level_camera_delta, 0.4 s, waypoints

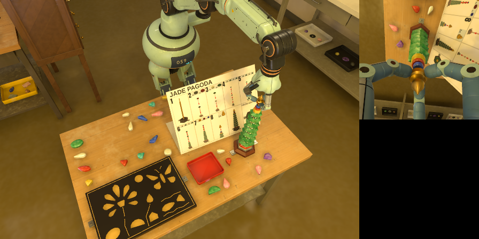R 279 716 621, 1 100 -1, -10 1 100, 21, tips 0 -20 132, 16 8 132, -15 9 131. Base. Camera 1029, -1 79 61, 100 2 0

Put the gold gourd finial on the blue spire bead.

R499510499500500500485t500505497i492496495m508496496 B500500500
